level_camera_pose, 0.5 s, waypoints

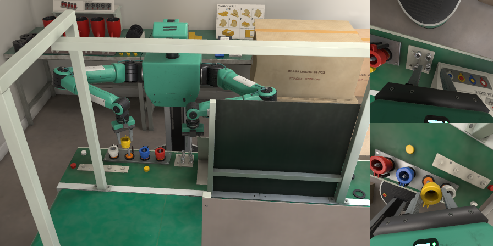R -332 1159 1552, -1 100 -1, -88 -1 -48, 53. L 21 1192 1549, -1 100 -1, 100 1 -1, 48. Base. Camera 1293, -1 56 83, 100 2 0
R417790638499600499412499452053 L505798637499600499600501499048 B500500500

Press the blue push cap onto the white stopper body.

R420792640500600499412499452043 L542798637500600500597501526048
